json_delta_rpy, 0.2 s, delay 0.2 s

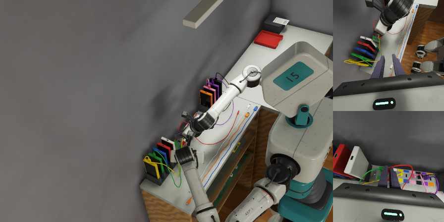R 603 84 89, 64 0 -77, 0 -100 0, 7. L 421 258 230, 27 -49 -83, -89 -45 -2, 28. Base. Camera -141 1035 1544, 44 -53 -72, -83 -55 -11

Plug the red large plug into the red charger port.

{"right": {"position": {"x": -1.3, "y": 0.1, "z": -2.3}, "grip": 0.00}}
